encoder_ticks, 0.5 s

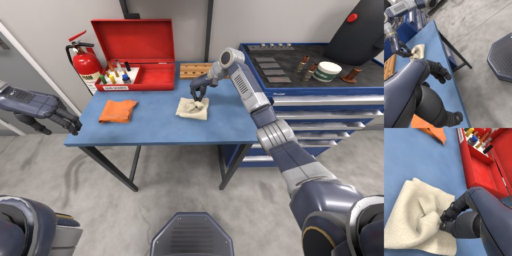R joints 7 68 -37 51 61 -82 -41, 634 -28 888, 0 0 -100, 40 92 0, 0, tips 15 40 126, 22 51 126, 8 51 127, -10 43 56, -22 42 51. L joints 86 91 -69 83 127 -105 -76, 363 392 1000, 0 0 -100, -8 100 0, 65, tips 15 -7 124, 24 -86 125, 7 -87 125, -10 -41 66, -21 -39 59. Torso joints 485. Base. Head 0 52. Camera 109 2 1339, 61 0 -79, 0 -100 0
2129,2823,1632,2625,2745,1112,1578,0,15,40,126,22,51,126,8,51,127,-10,43,56,-22,42,51,3024,3081,1259,2991,3491,852,1184,65,15,-7,124,24,-86,125,7,-87,125,-10,-41,66,-21,-39,59,485,0,0,2048,2048,2639

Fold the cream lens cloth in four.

2129,2820,1631,2625,2744,1115,1576,28,15,26,124,24,68,125,6,68,125,-10,40,64,-21,39,59,3024,3081,1259,2991,3491,852,1184,64,15,-7,125,23,-86,125,7,-86,126,-10,-41,66,-21,-39,59,485,0,0,2048,2047,2639
